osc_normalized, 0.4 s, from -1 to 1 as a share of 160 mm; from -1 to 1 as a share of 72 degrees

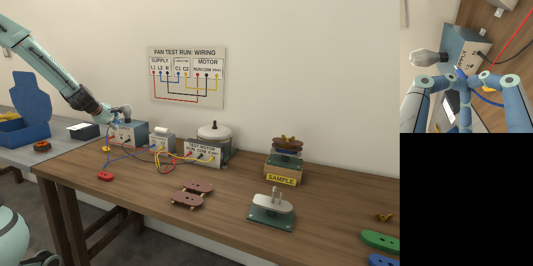R 474 -50 164, 75 18 -63, -66 15 -74, 2, tips 0 -6 129, 9 4 133, -10 4 133. Base. Camera -282 -855 489, 85 41 -34, 44 -90 1

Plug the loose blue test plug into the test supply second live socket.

[0.050, 0.276, -0.497, 0.003, -0.006, 0.005, 1.00, 0.000, 0.000, 0.000, 0.000, 0.000, 0.000, 0.000, 0.000, 0.000, 0.000, 0.000, 0.000]
